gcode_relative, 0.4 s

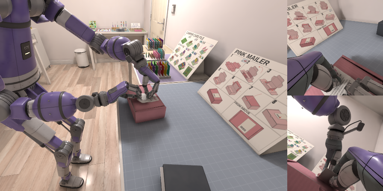R 529 -70 872, 82 28 -50, 47 16 87, 1, tips 15 38 125, 21 53 126, 5 54 125, -12 50 121. L 580 -58 859, -13 -24 -96, -99 13 11, 0, tips 15 -45 123, 22 -51 126, 5 -46 122, -12 -46 119. Base. Camera 551 -580 1214, 1 83 -56, 100 1 3

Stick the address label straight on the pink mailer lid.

T1 G91 G1 X0.0 Y0.0 Z0.0 A0.0 B0.0 C0.0 S21.6
T1 M100 (thumb) -0.4 -12.7 -0.7
T1 M100 (index) 0.0 10.8 -0.1
T1 M100 (middle) 0.0 10.4 0.4
T1 M100 (ring) 0.0 13.3 -0.1
